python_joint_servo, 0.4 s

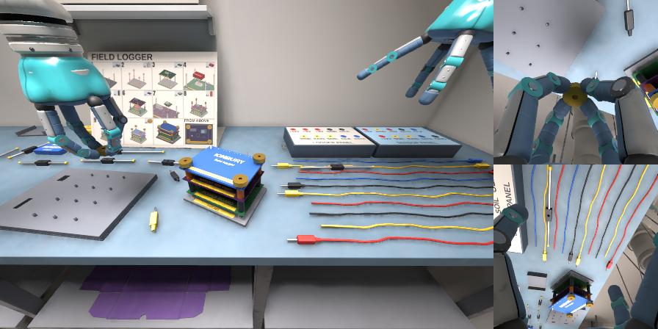R joints 76 70 -67 98 -78 85 78, 472 -300 205, -2 15 -99, -82 56 10, 116, tips 0 -65 123, 96 0 109, 0 65 123, -96 0 109. L joints 93 64 -99 116 -85 68 48, 403 236 135, -1 1 -100, 94 -35 -1, 18, tips 0 15 122, 16 0 122, 0 -16 122, -15 0 122. Torso joints 504. Base. Head 0 34. Camera 165 0 266, 82 0 -57, 0 -100 0
right.servo_j([1.322, 1.222, -1.173, 1.709, -1.357, 1.479, 1.365])
right.gripper.move(0.116)
right.move_thumb(0.000, -0.065, 0.123)
right.move_index(0.096, 0.000, 0.109)
right.move_middle(0.000, 0.065, 0.123)
right.move_ring(-0.096, 0.000, 0.109)
left.servo_j([1.626, 1.113, -1.720, 2.032, -1.481, 1.182, 0.834])
left.gripper.move(0.018)
left.move_thumb(0.000, 0.015, 0.122)
left.move_index(0.016, 0.000, 0.122)
left.move_middle(0.000, -0.016, 0.122)
left.move_ring(-0.015, 0.000, 0.122)
torso.move(0.504)
base.move(0.000, 0.000, 0.000)
head.move(0.002, 0.600)

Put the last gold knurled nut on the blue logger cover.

right.servo_j([1.324, 1.222, -1.172, 1.709, -1.356, 1.482, 1.365])
right.move_index(0.096, 0.000, 0.108)
right.move_middle(0.000, 0.064, 0.123)
right.move_ring(-0.096, 0.000, 0.108)
left.servo_j([1.678, 0.889, -1.727, 1.832, -1.417, 1.176, 1.628])
left.gripper.move(0.003)
left.move_thumb(0.000, 0.004, 0.116)
left.move_index(0.000, 0.000, 0.113)
left.move_middle(0.000, 0.002, 0.112)
left.move_ring(0.001, 0.000, 0.113)
torso.move(0.503)
